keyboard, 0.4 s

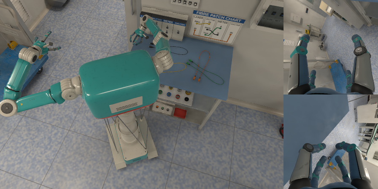R -76 1278 1229, -54 72 -43, -84 -49 24, 38, tips 0 -26 123, 25 0 123, 0 25 123, -25 0 123. L -589 937 900, 11 47 88, 91 30 -27, 126, tips 0 73 123, 73 0 123, 0 -73 123, -73 0 123. Base. Camera 1364, -1 87 49, 100 1 0

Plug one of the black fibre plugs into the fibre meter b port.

R> d57 r1 w20 e15 l1
